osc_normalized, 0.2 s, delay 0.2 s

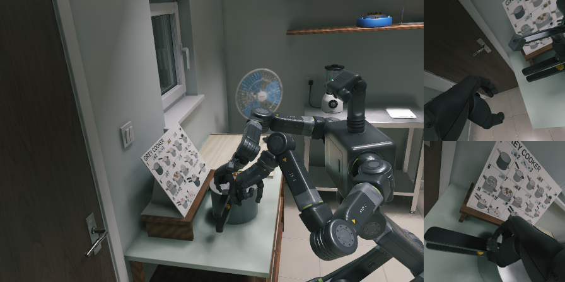R 533 23 203, 0 0 -100, 83 -56 1, 16, tips 13 24 125, 15 66 125, 6 45 63, -10 42 57, -22 41 51. L 460 261 303, -1 0 -100, -100 -3 1, 44, tips 15 -17 124, 24 -76 125, 6 -77 126, -10 -41 66, -21 -39 60. Base. Camera 545 1216 911, 2 -93 -38, -100 1 -7

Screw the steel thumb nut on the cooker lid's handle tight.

[-0.001, -0.001, -0.001, 0.006, -0.002, 0.641, 0.58, -0.001, -0.011, 0.001, 0.000, 0.000, 0.000, 0.000, 0.000, 0.000, 0.000, 0.000, 0.000, 0.000, 0.000, 0.000, 0.001, -0.003, 0.000, 0.000, 0.000, 0.000, 0.08, 0.000, 0.000, 0.000, 0.000, 0.000, 0.000, 0.000, 0.000, 0.000, 0.000, 0.000, 0.000, 0.000, 0.000, 0.000, 0.000, 0.000, 0.000]
